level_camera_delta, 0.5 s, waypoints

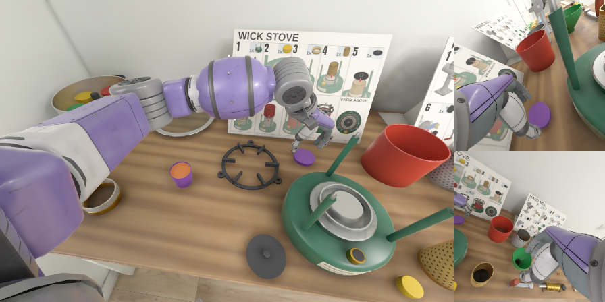R 477 116 35, 0 100 0, 46 0 89, 40, tips 15 19 125, 24 74 125, 7 74 125, -10 40 66. L 224 360 341, -1 100 0, -95 -1 -31, 62, tips 13 -8 124, 21 -85 125, 5 -85 125, -10 -44 56. Base. Head 33 48. Camera 1269, 0 74 67, 100 0 0

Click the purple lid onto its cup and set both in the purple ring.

R500500500500500500499t500500500r500500500 L504500499500500499499t500501500i501499500m500500500r500501500 B500500500
